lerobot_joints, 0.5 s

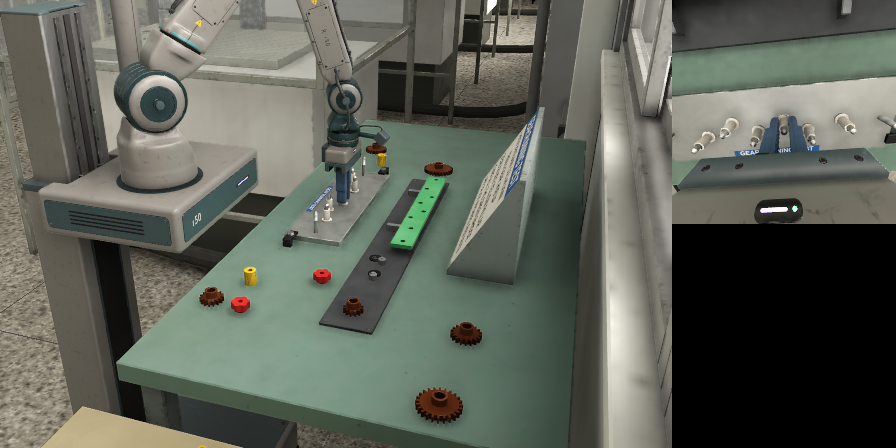R joints -46 35 -9 128 17 18 24, 359 241 35, 0 0 -100, -1 -100 0, 13. Torso joints 593. Base. Camera 783 -1083 632, -29 86 -43, 95 31 0
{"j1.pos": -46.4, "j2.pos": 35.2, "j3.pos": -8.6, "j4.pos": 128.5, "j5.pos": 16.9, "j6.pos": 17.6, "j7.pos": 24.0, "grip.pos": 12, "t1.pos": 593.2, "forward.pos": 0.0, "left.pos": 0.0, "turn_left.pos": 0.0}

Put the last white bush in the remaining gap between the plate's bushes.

{"j1.pos": -46.6, "j2.pos": 34.9, "j3.pos": -8.8, "j4.pos": 128.5, "j5.pos": 16.8, "j6.pos": 17.9, "j7.pos": 24.1, "grip.pos": 25, "t1.pos": 593.2, "forward.pos": 0.0, "left.pos": 0.0, "turn_left.pos": 0.0}
